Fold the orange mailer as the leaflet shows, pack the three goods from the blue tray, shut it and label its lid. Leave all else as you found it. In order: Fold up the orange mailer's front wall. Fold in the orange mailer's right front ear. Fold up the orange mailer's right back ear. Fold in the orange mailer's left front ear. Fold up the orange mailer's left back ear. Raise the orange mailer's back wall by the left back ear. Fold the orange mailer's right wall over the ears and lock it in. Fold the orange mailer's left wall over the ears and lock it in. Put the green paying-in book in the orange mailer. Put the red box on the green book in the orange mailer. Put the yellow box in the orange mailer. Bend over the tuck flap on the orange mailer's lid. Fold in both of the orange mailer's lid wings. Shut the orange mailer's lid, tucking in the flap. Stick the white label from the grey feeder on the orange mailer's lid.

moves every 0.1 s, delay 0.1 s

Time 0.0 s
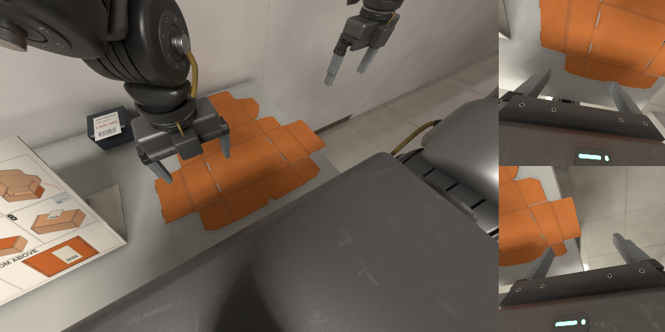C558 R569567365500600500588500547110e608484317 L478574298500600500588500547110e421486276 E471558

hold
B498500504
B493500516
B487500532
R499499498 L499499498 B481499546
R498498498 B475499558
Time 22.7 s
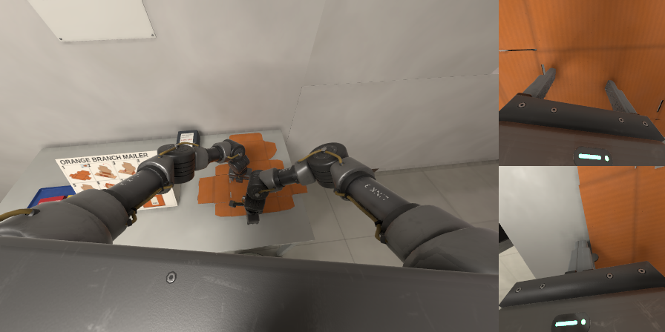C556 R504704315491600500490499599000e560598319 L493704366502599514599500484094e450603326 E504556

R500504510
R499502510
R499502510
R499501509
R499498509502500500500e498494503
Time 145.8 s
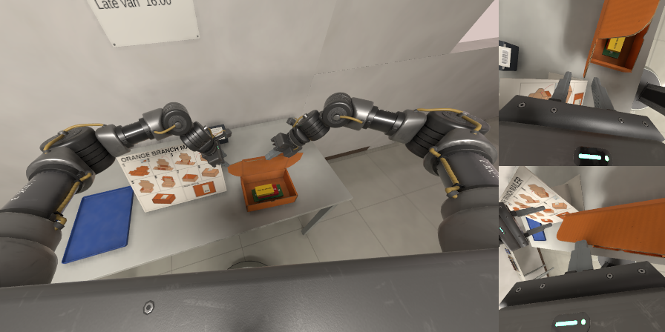C553 R521634358440580506577556529000e616570325 L478645366532591526528517405039e402578322 E496554

R502525491506500501500e508514491
R502525492506500501500
R502524495506500500500
R501524497505500500500
R501517500504500500500
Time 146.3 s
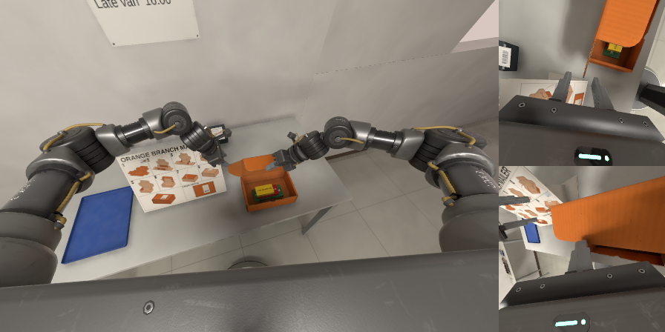C554 R522645354438578514576554535000e620577320 L478644366532591526528517405039e402578321 E496554

hold
hold
hold
R516483499
R533467499501499500500
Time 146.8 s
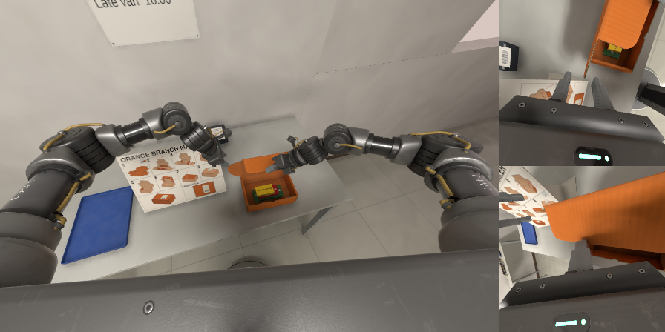C554 R523648354438577515576554537000e621580318 L478645365532591526528517405039e402578321 E496554

R546471506505492497500
R548487513509483494500
R544497517513476492500
R540500517514473492500e508481497
R536500516515473491500e504480501
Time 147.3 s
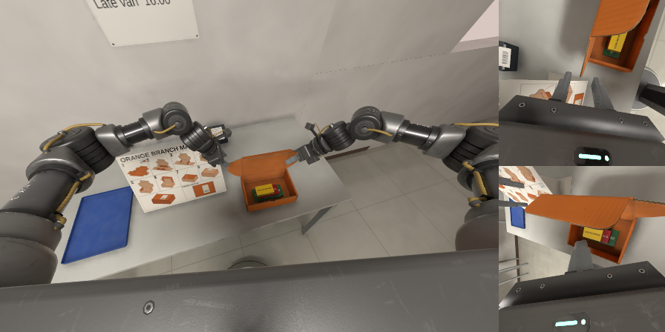C554 R544639359441580512567541562000e631570312 L478644365532591526528517405039e401578321 E496554

R537500517515473491538
R538501516516473491500
R538501517516472491500
R533503522515473491500
R526506528515473491500
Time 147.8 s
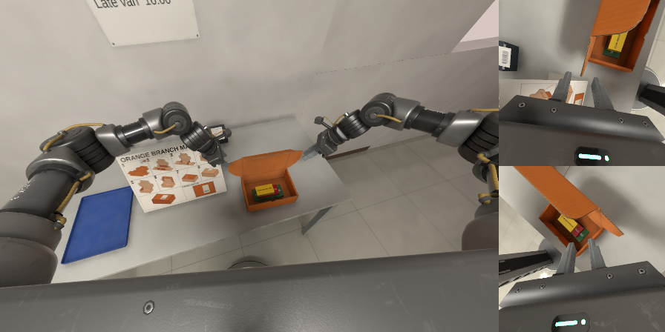C554 R564639367449586507533511594032e633562313 L478644365532591526528517405039e402578321 E496554

R513509534516473490500
R501511536516473490500
R495510531513478492500
R495507523509484494500
R497503512505492497500
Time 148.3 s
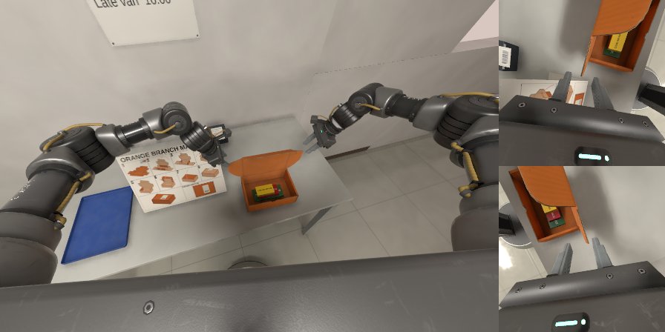C554 R568644383459591509490486598038e622559322 L478645365532591526528517405039e402578320 E496554

R499501503502497499500
hold
hold
hold
R496513500501500500500 L506512502501500500500
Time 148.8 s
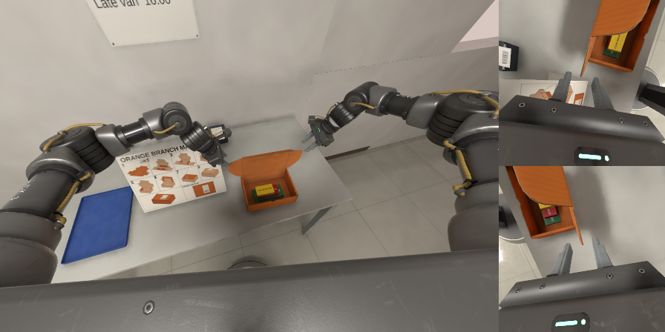C554 R567644385460591510485483597038e618558324 L478645365532591526528517405039e402578321 E496554

R492525499502500500500e496512500 L513524504502500500500
R489531501502500501500 L515531506502500500500
R489528503502502501472 L513528508502498500471
R493518497500511500500 L508518501499489500500
R498507490497520500500 L505508492497480499500
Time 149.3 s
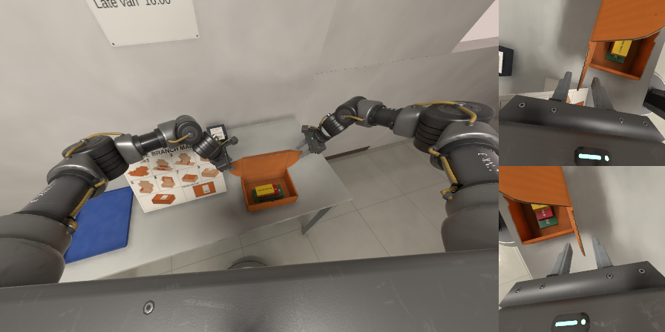C554 R563657385460591513487481597038e615565325 L484657368531591529530519407031e407585320 E496554

R501500485495526501500 L505500487496475497500
R501498484494527501500 L507499485495474496500
R498499485493526502500 L510499487495474495500
R496500486493525504500 L511500489495474494500e511508500
R494501487494526505500 L511500490496475493500e511507500
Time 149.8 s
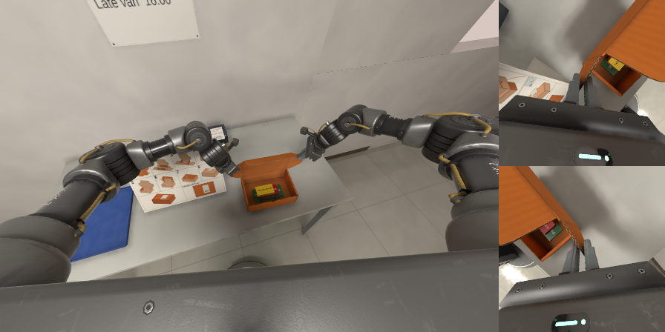C554 R563657379466592520531490595011e622569320 L487657362523592533568509427010e412590320 E496554

R492500487494526506500 L512500491497475492500
R490499487494525507500e507506493 L513500492498475491500e511507499
R489499487495525508500e507506493 L514500492499474490500e511502502
R489501487496525510500 L515500493501476489500e508504500
R489502487497524513500 L516501493503477488500
